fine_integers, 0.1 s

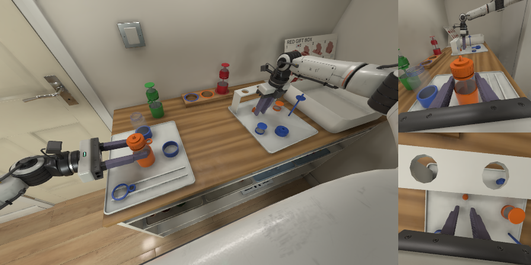R 541 -511 891, 10 0 -99, 0 -100 0, 31. L 468 73 950, 14 -95 -27, -99 -15 0, 56. Base. Head -20 49. Camera 143 -27 1341, 62 -23 -75, -34 -94 0
54103,-51069,89102,-31352,-53,-1575,3136,46781,7306,94964,15297,-13219,11594,5641,0,0,0,-3510,8494

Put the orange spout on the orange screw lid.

56044,-50714,88902,-31354,-65,-1563,3136,46806,7291,94958,15296,-13198,11584,4674,3,6,3,-3509,8492
